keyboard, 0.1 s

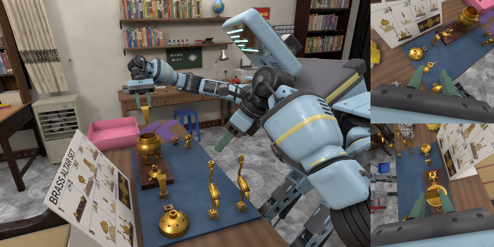R -190 247 917, 16 81 -56, -96 0 -28, 33. L 90 267 554, -50 82 26, 47 0 88, 40. Base. Camera 533, -2 34 94, 100 5 0

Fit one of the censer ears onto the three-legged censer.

R> a5 f14 w16 x33
